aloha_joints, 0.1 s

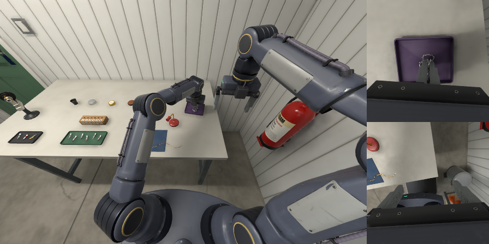R joints -18 17 13 76 -21 98 29, 425 -133 272, 0 0 -100, 0 -100 0, 110. L joints -17 65 10 46 -33 64 19, 679 0 29, 26 -6 -96, -22 -98 0, 3. Torso joints 389. Camera 50 9 600, 65 8 -76, 12 -99 0
[-0.299, 1.137, 0.173, 0.796, -0.575, 1.124, 0.328, 0.02, -0.309, 0.293, 0.225, 1.324, -0.368, 1.706, 0.512, 1.00, 0.389]

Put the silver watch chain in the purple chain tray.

[-0.299, 1.137, 0.173, 0.796, -0.575, 1.125, 0.327, 0.27, -0.309, 0.293, 0.225, 1.324, -0.368, 1.706, 0.512, 1.00, 0.389]
